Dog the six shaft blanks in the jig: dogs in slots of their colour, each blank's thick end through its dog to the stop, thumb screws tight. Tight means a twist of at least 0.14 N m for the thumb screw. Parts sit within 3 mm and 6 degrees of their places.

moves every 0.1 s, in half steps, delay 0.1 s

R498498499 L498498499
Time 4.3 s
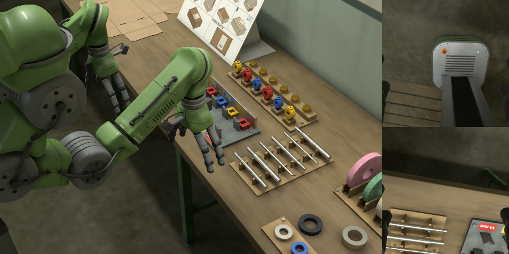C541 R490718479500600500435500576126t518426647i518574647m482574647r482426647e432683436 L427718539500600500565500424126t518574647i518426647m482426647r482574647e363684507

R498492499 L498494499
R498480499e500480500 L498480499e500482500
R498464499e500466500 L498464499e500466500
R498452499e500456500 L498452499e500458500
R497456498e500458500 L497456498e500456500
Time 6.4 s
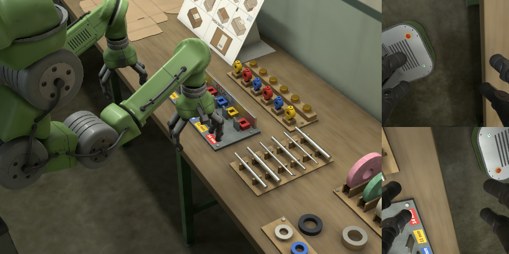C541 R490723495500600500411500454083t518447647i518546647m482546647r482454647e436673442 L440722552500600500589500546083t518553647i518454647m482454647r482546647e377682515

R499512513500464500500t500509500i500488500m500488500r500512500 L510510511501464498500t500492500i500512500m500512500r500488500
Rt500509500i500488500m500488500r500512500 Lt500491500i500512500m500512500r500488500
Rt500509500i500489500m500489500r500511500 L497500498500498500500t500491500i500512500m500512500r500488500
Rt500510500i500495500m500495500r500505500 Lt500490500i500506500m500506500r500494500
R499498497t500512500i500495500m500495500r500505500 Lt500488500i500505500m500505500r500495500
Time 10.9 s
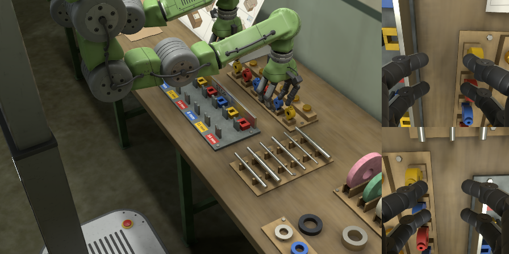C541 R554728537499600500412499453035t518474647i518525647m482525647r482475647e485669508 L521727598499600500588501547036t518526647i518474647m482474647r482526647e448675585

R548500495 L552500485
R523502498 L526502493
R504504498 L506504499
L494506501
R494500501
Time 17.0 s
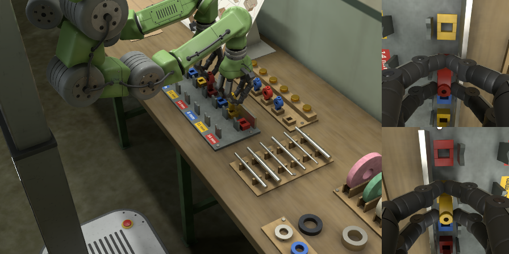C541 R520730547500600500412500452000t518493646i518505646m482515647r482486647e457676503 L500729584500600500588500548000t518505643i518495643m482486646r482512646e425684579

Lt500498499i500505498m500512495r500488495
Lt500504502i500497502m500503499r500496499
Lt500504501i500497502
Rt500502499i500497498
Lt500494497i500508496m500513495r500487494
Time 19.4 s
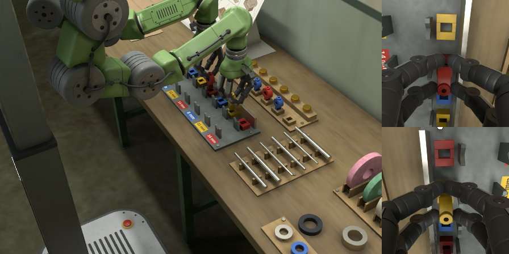C541 R520730547500600500412500452000t518492646i518505646m482515647r482486647e457676502 L500729584500600500588500548000t518508644i518493645m482485647r482513647e425684579

Lt500477487i500531479m500536479r500465478
Lt500483490i500524484m500531483r500469482
Lt500491495i500515492m500522490r500479490
Lt500498498i500506497m500512495r500488495
Lt500504501i500497501m500503499r500496499
hold
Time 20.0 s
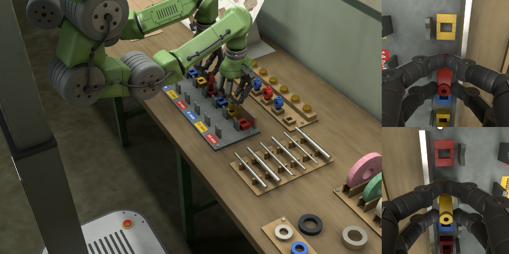C541 R520730547500600500412500452000t518492646i518505646m482515647r482486647e457676502 L500729584500600500588500548000t518507644i518494644m482485646r482513646e425684579

Li500497501
Lt500493497i500509496m500515494r500485494
Lt500483492i500523487m500528486r500473485
Lt500479488i500530480m500536479r500465478
Lt500485491i500522486m500529484r500471483
Lt500492496i500513493m500520491r500481491
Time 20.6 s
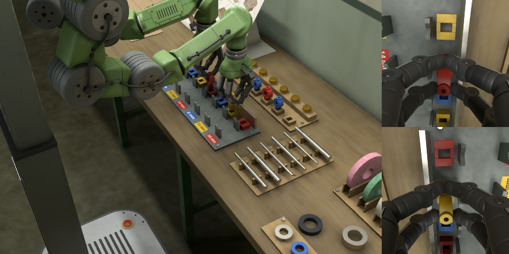C541 R520730547500600500412500452000t518492646i518505646m482515647r482486647e457676502 L500729584500600500588500548000t518505643i518495644m482486646r482511646e425684579

Lt500500499i500503499m500510496r500490496
Lt500504502i500496502m500504499r500497499
Lt500504501
hold
Lt500493497i500509496m500515494r500485494
Lt500483491i500523486m500528485r500473485
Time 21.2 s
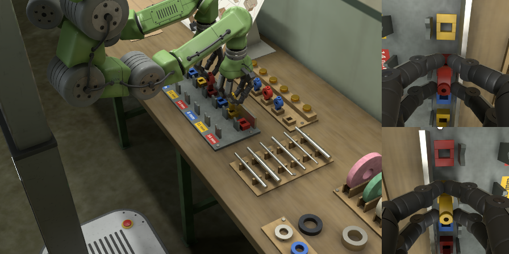C541 R520730547500600500412500452000t518492646i518505646m482515647r482486647e457676502 L500729584500600500588500548002t518509644i518491645m482485647r482513647e425684579

Lt500478487i500531479m500535478r500465478
Lt500486493i500521488m500527486r500473485
Lt500493497i500511495m500518493r500482492
Lt500501500i500501500m500508497r500492497
Lt500504502i500497502m500504499r500496499
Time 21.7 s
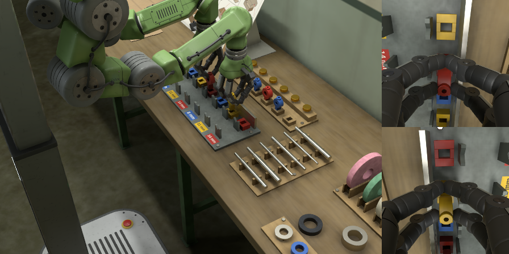C541 R520730547500600500412500452000t518492646i518505646m482515647r482486647e457676502 L500729584500600500588500548000t518505643i518494644m482486646r482512646e425684579

Lt500503501i500497501
hold
Lt500491496i500512494m500517493r500483492
Lt500481490i500525485m500530484r500470483
Lt500479487i500529480m500535479r500465478
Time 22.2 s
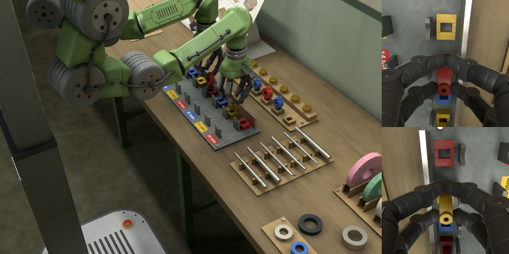C541 R520730547500600500412500452000t518492646i518505646m482515647r482486647e457676502 L500729584500600500588500548000t518506644i518495644m482486646r482512646e425684579

Lt500486492i500520488m500527486r500473485
Lt500494497i500511495m500518492r500482492
Lt500501500i500501500m500508497r500492497
Lt500504501i500496502m500504499r500496499
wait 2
R498500499 L500500500t500493497i500510495m500515493r500485493
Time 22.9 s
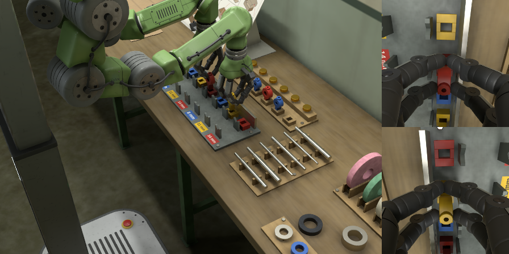C541 R520730547500600500412500452000t518492646i518505646m482515647r482486647e457676502 L500729584500600500588500548002t518509644i518491645m482484647r482513647e425684579

R497506501 L500502500t500483491i500523486m500528485r500473485
R499508502500502500500 L499506502t500478488i500530480m500535479r500465478
R497508501 L499508502t500485492i500522487m500529485r500471484
R498508499i500497498 L498508499t500492497i500513494m500520492r500480491
R498506499 L498506499t500500499i500503499m500510496r500490496
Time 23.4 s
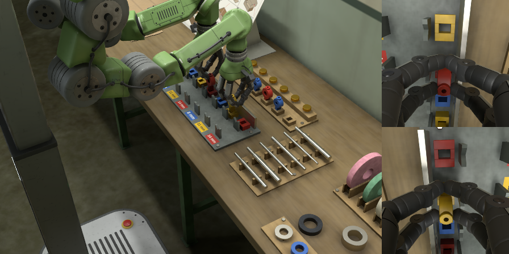C541 R520732547500600500412499453000t518492646i518505646m482515647r482486647e457677503 L501731584500600500588500548000t518505643i518495643m482486646r482512646e425684579

R498502499 Lt500504501i500496502m500504499r500497499
Ri500497499 Lt500504501m500504499
R497500501 Lr500496499
L497504501t500493497i500509495m500514494r500486494
Lt500483491i500523486m500527486r500473486
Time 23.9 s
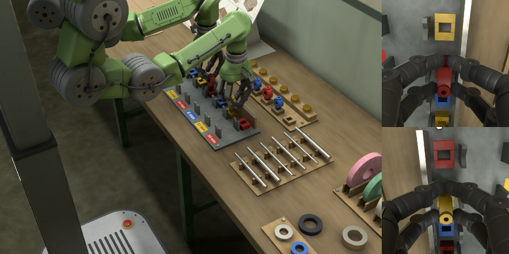C541 R520733547500600500412499453000t518492646i518506646m482515647r482486647e457678503 L501732584500600500588500548000t518508644i518493644m482485646r482513646e425685579

Lt500478488i500530480m500535480r500465479
Lt500485492i500521487m500528486r500472485
Lt500493497i500512495m500519493r500482492
Lt500500501i500502500m500509497r500491497
Lt500504501i500497502m500504499r500497499
hold
Lt500502500r500496499
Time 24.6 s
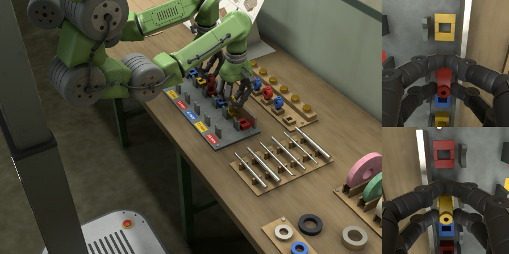C541 R520733547500600500412499453000t518492646i518506646m482515647r482486647e457678503 L501732584500600500588500548000t518508644i518493645m482485646r482513646e425685579

Lt500490495i500513493m500519492r500482492
Lt500481490i500526484m500531484r500470483
Lt500479488i500529480m500535480r500465479
Lt500485492i500522487m500529485r500472485
Lt500493496i500513493m500520491r500481491
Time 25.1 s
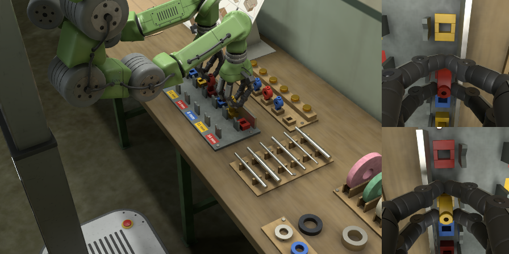C541 R520733547500600500412499453000t518492646i518506646m482515647r482486647e457678503 L501732584500600500588500548000t518505643i518495643m482486645r482512645e425685579

Lt500500499i500503499m500510497r500490497
Lt500504501i500496502m500503499r500497499
Lt500504501m500504499r500496499
Lt500502501
Lt500492497i500512494m500517493r500483493
Lt500481491i500526485m500530485r500471484
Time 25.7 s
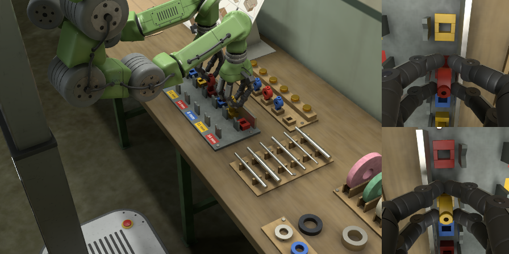C541 R520733547500600500412499453000t518492646i518506646m482515647r482486647e457678503 L501732584500600500588500548000t518508644i518493644m482485646r482512646e425685579

Lt500479488i500529480m500535480r500465479
Lt500486492i500520488m500527486r500473486
Lt500494497i500510495m500518493r500482493
Lt500501500i500501500m500508497r500492497
Lt500504501i500496502m500504499r500496499
Lm500504499
hold
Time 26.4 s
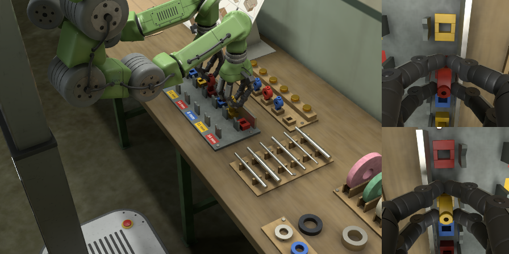C541 R520733547500600500412499453000t518492646i518506646m482515647r482486647e457678503 L501732584500600500588500548001t518509644i518492645m482485646r482513646e425685579

Lt500492497i500511495m500516494r500484493
Lt500482492i500524486m500529486r500472485
Lt500479488i500529480m500535480r500465479
Lt500487493i500520488m500527486r500473486
Lt500494496i500511494m500518492r500482492
Lt500501500i500501500m500508497r500492497
Lt500504501i500496502m500504499r500497499
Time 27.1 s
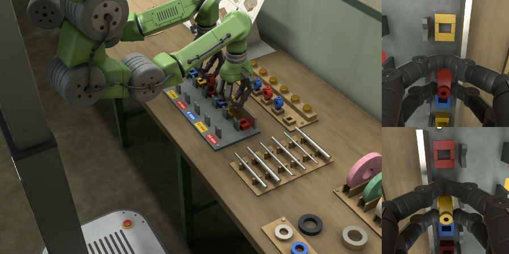C541 R520733547500600500412499453000t518492646i518506646m482515647r482486647e457678503 L501732584500600500588500548000t518506643i518495644m482486646r482512646e425685579

Lt500504501m500504499r500496499
Lt500502501
Lt500493497i500510495m500515494r500485494
Lt500483492i500523486m500527486r500473486
Lt500478488i500530480m500535480r500465479
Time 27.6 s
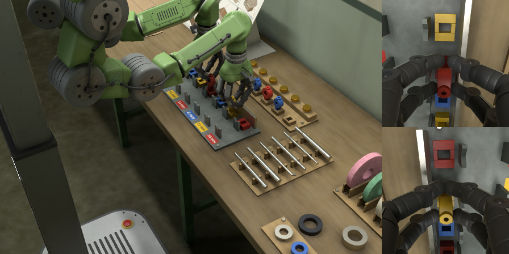C541 R520733547500600500412499453000t518492646i518506646m482515647r482486647e457678503 L501732584500600500588500548000t518507643i518494644m482485646r482512646e425685579

Lt500484492i500522487m500529485r500471484
Lt500492496i500513494m500520492r500481491
Lt500499499i500503499m500510496r500490496
Lt500504501i500497502m500504499r500497499
Lm500504499
Lr500496499
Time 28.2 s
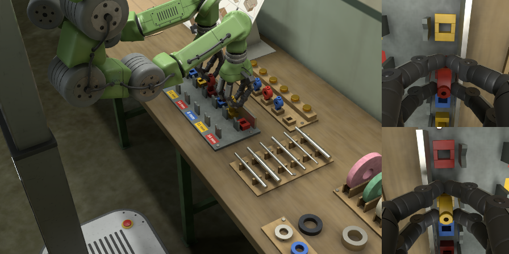C541 R520733547500600500412499453000t518492646i518506646m482515647r482486647e457678503 L501732584500600500588500548000t518508644i518492645m482485646r482513646e425685579

Lt500494498i500508496m500513495r500487495
Lt500484492i500522487m500526487r500474486
Lt500478488i500530480m500535480r500465479
Lt500484491i500523485m500530484r500470483
Lt500492496i500514493m500521491r500480491
Lt500499499i500504498m500511496r500489496
L497498501t500504501i500496501m500504499r500497499
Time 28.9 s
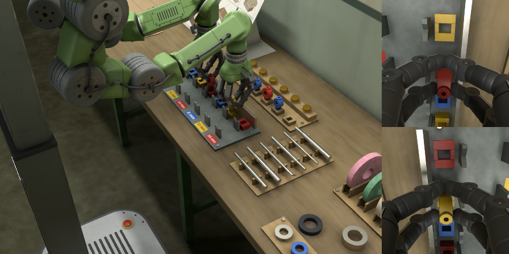C541 R520733547500600500412499453000t518492646i518506646m482515647r482486647e457678503 L501732584500600500588500548000t518506643i518494644m482486646r482512646e425685579

L497494501t500504501i500496502m500504499r500496499
L497492501i500497501
L498490499t500493497i500511495m500516494r500484493
L498490499t500482491i500525485m500529485r500471484
Lt500478487i500530480m500535479r500465478
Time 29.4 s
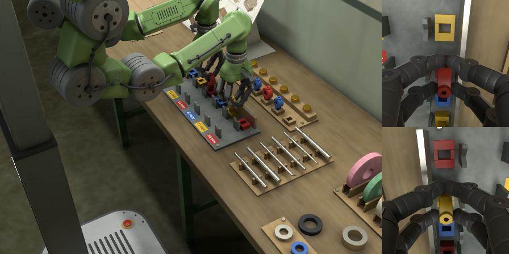C541 R520733547500600500412499453000t518492646i518506646m482515647r482486647e457678503 L501730584500600500588500548000t518506643i518495643m482486646r482512646e425684579

Lt500485492i500521488m500528485r500472485
Lt500493496i500512494m500519491r500481491
Lt500499500i500502500m500509497r500491497
Lt500504501i500496502m500503499r500496499
Lt500503501m500504499
hold
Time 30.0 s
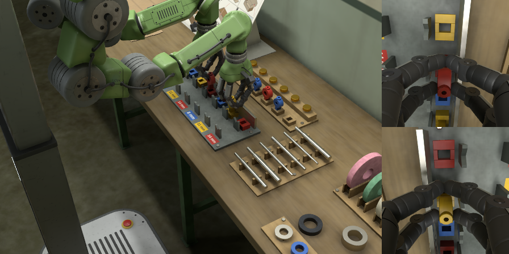C541 R520733547500600500412499453000t518492646i518506646m482515647r482486647e457678503 L501730584500600500588500548000t518508644i518493645m482485647r482513647e425684579

Lt500491496i500512494m500518492r500483492
Lt500481491i500526485m500530484r500470484
Lt500479488i500529480m500535479r500465478
Lt500486492i500520488m500527486r500473485
Lt500494497i500511495m500518493r500483492
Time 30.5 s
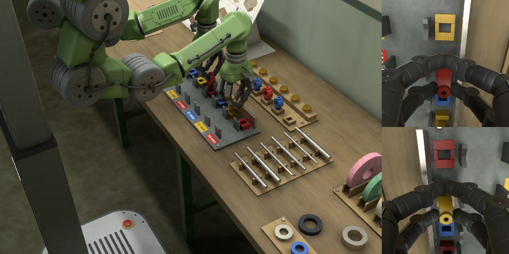C541 R520733547500600500412499453000t518492646i518506646m482515647r482486647e457678503 L501730584500600500588500548000t518505643i518495643m482486646r482511646e425684579

Lt500501500i500501500m500508497r500492497
Lt500504501i500496502m500504499r500497499
hold
hold
Lt500492497i500511495m500516493r500484493
Lt500483491i500525485m500529485r500471484
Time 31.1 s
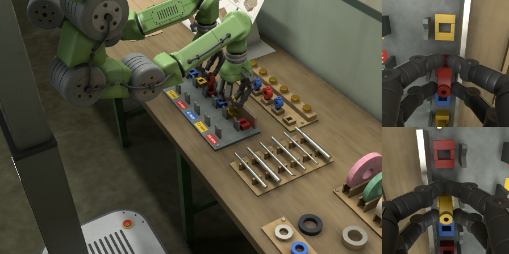C541 R520733547500600500412499453000t518492646i518506646m482515647r482486647e457678503 L501730584500600500588500548001t518509644i518491645m482485647r482513647e425684579

Lt500479488i500530480m500535479r500465478
Lt500486492i500521487m500528485r500472485
Lt500493497i500512494m500519492r500481492
Lt500501500i500502500m500509497r500491497
Lt500504502i500496502m500504499r500496499
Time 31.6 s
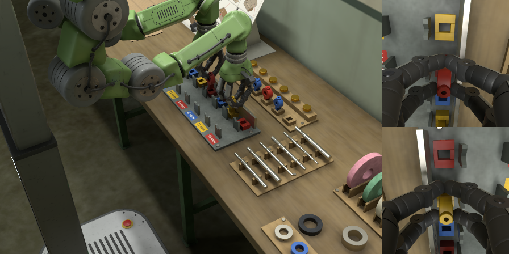C541 R520733547500600500412499453000t518492646i518506646m482515647r482486647e457678503 L501730584500600500588500548000t518505643i518495644m482486646r482512646e425684579

Lt500504501
hold
Lt500492496i500511494m500516493r500484492
Lt500482491i500524485m500529485r500471484
Lt500478488i500529480m500535479r500465478
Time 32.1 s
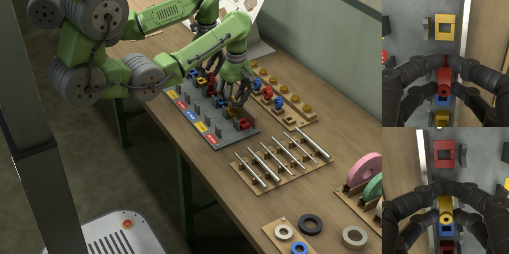C541 R520733547500600500412499453000t518492646i518506646m482515647r482486647e457678503 L501730584500600500588500548000t518507643i518495644m482485646r482512646e425684579

Lt500484491i500522486m500530483r500471483
Lt500492495i500513493m500521490r500480490
Lt500499499i500504499m500511496r500489496
Lt500504501i500496502m500504499r500497499
Lt500504501m500504499r500496499
hold
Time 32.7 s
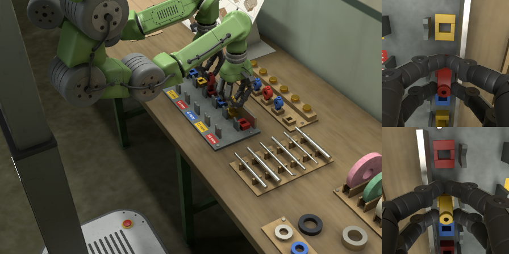C541 R520733547500600500412499453000t518492646i518506646m482515647r482486647e457678503 L501730584500600500588500548000t518508644i518493644m482485647r482513647e425684579

Lt500494498i500508496m500513494r500487494
Lt500484493i500522488m500526487r500473486
Lt500477488i500530480m500535479r500465478
Lt500484492i500522487m500529485r500471484
Lt500492496i500513494m500520491r500480491
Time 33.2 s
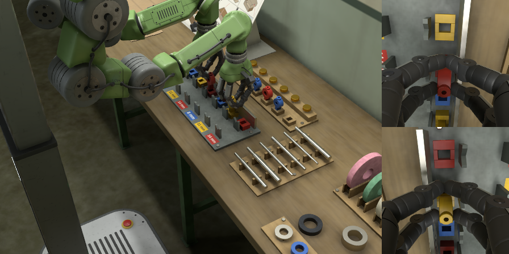C541 R520733547500600500412499453000t518492646i518506646m482515647r482486647e457678503 L501730584500600500588500548000t518505643i518495643m482486646r482512646e425684579

Lt500499499i500503499m500510496r500490496
Lt500504501i500497502m500504499r500497499
Li500497502m500504499
Li500497501
Lt500493497i500509495m500515494r500485494
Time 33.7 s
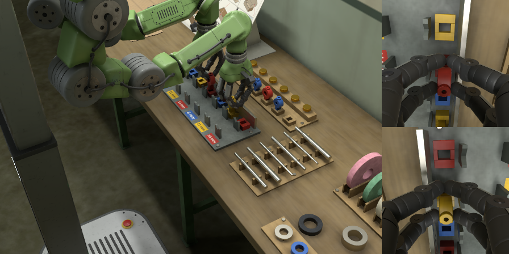C541 R520733547500600500412499453000t518492646i518506646m482515647r482486647e457678503 L501730584500600500588500548001t518509644i518492645m482485647r482513647e425684579

Lt500483492i500523486m500528486r500472485
Lt500478488i500530480m500535479r500465478
Lt500485492i500522487m500529485r500471484
Lt500493496i500513494m500520491r500480491
Lt500500499i500503499m500510496r500490496
Lt500504501i500497502m500504499r500496499
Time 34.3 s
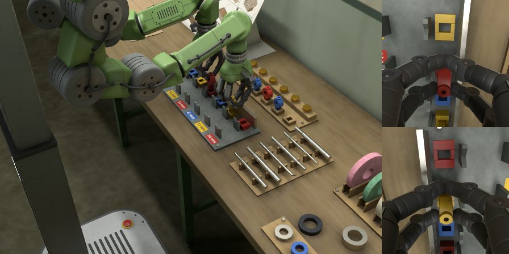C541 R520733547500600500412499453000t518492646i518506646m482515647r482486647e457678503 L501730584500600500588500548000t518505643i518494644m482486646r482512646e425684579

Lt500504501i500496502
Li500497501
Lt500493497i500509495m500515493r500485493
Lt500483492i500523486m500528486r500473485
Lt500478488i500530480m500535479r500465478
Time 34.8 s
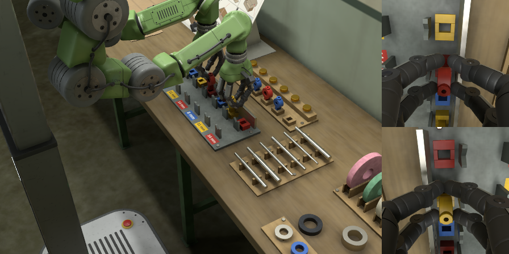C541 R520733547500600500412499453000t518492646i518506646m482515647r482486647e457678503 L501730584500600500588500548000t518507643i518494644m482485646r482512646e425684579

Lt500484491i500523486m500530484r500470483
Lt500492495i500514493m500521490r500479490
L498500496500502500500t500499499i500504499m500511496r500489496
L498502496t500504502i500497502m500503499r500496499
L498506496i500496502m500504499
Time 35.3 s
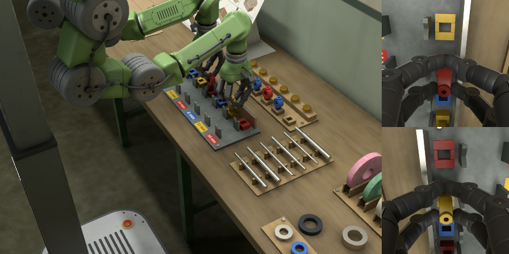C541 R520733547500600500412499453000t518492646i518506646m482515647r482486647e457678503 L501731583500600500588500547000t518507644i518494644m482485646r482513646e425684579

L498508499i500497501
L498508499t500494497i500508496m500514494r500487494
L497504501t500484491i500522487m500527486r500474486
Lt500478487i500530480m500536479r500465478
Lt500484491i500523486m500530484r500470483
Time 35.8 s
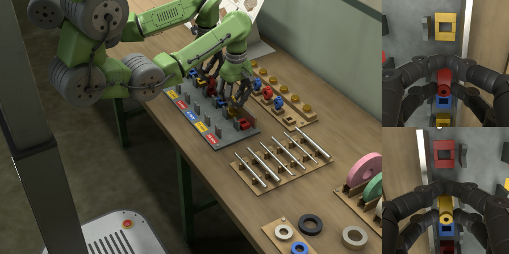C541 R520733547500600500412499453000t518492646i518506646m482515647r482486647e457678503 L501733583500600500588500547000t518505643i518495643m482486646r482512646e425685579

Lt500491496i500514493m500521491r500479490
L498498499t500498499i500504499m500511496r500489496
Lt500504501i500497502m500503499r500496499
Li500497502
hold
Lt500492497i500510495m500516494r500484493
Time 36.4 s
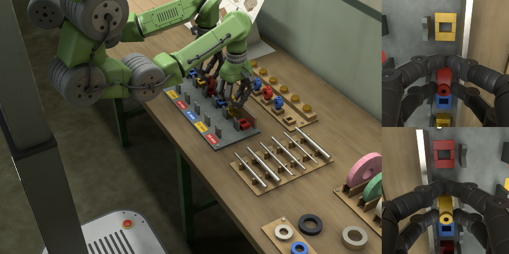C541 R520733547500600500412499453000t518492646i518506646m482515647r482486647e457678503 L501733583500600500588500547000t518509644i518492645m482484647r482513647e425685579

Lt500482491i500524485m500529485r500472484
Lt500478488i500529480m500536479r500465478
Lt500485492i500521487m500528485r500472485
Lt500493496i500512494m500519491r500482491
Lt500500499i500502500m500509497r500491497
Lt500504501i500496502m500504499r500497499
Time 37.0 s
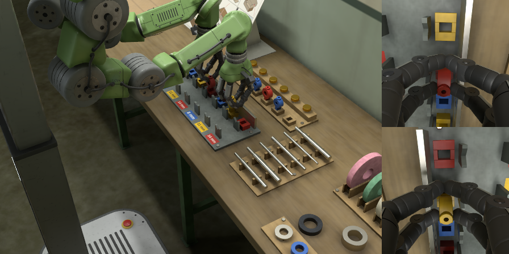C541 R520733547500600500412499453000t518492646i518506646m482515647r482486647e457678503 L501733583500600500588500547000t518505644i518495644m482486646r482512646e425685579

hold
hold
Lt500492497i500511495m500516493r500484493
Lt500483491i500525485m500529485r500471484
Lt500479488i500530480m500535479r500465478
